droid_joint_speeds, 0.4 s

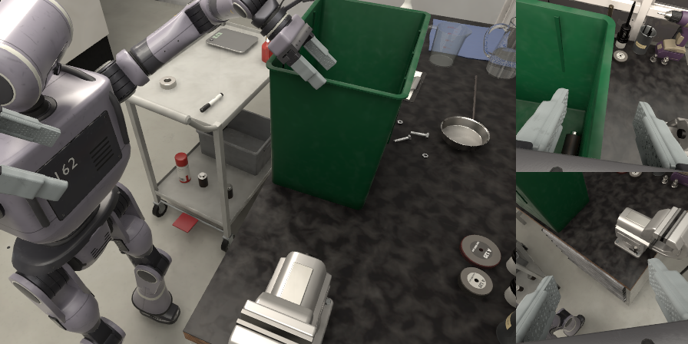R joints 133 51 -65 96 -60 95 20, 350 -187 512, 49 53 -69, 72 -69 -2, 94. L joints 127 50 -94 87 -100 74 39, 584 307 418, 80 0 -61, 0 -100 0, 70. Torso joints 424. Camera 739 -416 870, -27 64 -72, 92 39 0

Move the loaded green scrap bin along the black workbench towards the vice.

[0.00, 0.00, 0.00, 0.00, 0.00, 0.00, 0.00, 0.00, -0.11, 0.05, -0.04, 0.10, -0.09, -0.11, 0.08, 0.58, 0.000]
